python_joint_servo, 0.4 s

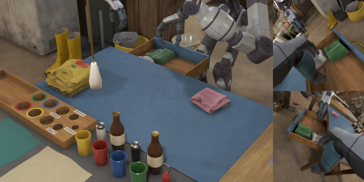R joints 92 66 -46 104 107 -80 -47, 676 -328 887, 0 0 -100, 19 98 0, 79, tips 21 8 153, 30 107 155, 6 107 155. L joints 84 33 -38 117 76 -88 -30, 652 32 869, 18 -1 -98, 0 100 -1, 82, tips 21 -7 153, 30 -109 154, 6 -109 155. Torso joints 292. Base. Camera 2213 1158 1805, -63 -55 -55, -65 76 -3
right.servo_j([1.602, 1.152, -0.798, 1.813, 1.866, -1.391, -0.816])
right.gripper.move(0.079)
right.move_thumb(0.021, 0.008, 0.153)
right.move_index(0.030, 0.107, 0.155)
right.move_middle(0.006, 0.107, 0.155)
left.servo_j([1.461, 0.575, -0.659, 2.051, 1.328, -1.534, -0.517])
left.gripper.move(0.082)
left.move_thumb(0.021, -0.007, 0.153)
left.move_index(0.030, -0.109, 0.154)
left.move_middle(0.006, -0.109, 0.155)
torso.move(0.292)
base.move(0.000, 0.000, 0.000)

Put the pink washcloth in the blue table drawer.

left.servo_j([1.490, 0.634, -0.603, 1.967, 1.392, -1.552, -0.610])
left.gripper.move(0.080)
left.move_thumb(0.021, -0.008, 0.153)
left.move_index(0.030, -0.108, 0.154)
